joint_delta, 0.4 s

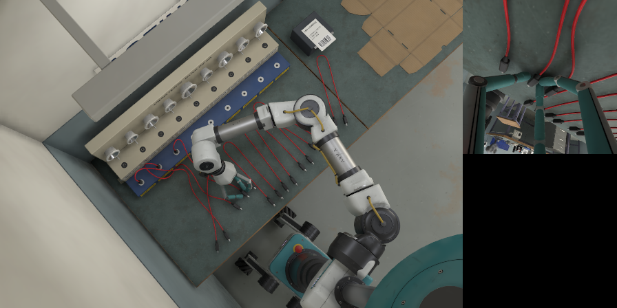R joints 95 28 -100 84 -68 100 -41, 439 -67 12, -53 -8 -85, 14 -99 0, 12, tips 0 -25 199, 4 3 199, -7 4 200. Torso joints 231. Base. Camera 381 68 1525, 12 -13 -98, -76 -64 0

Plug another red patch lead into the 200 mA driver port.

R499500500501499498501488t500504500i498498501m505498500 B500500500
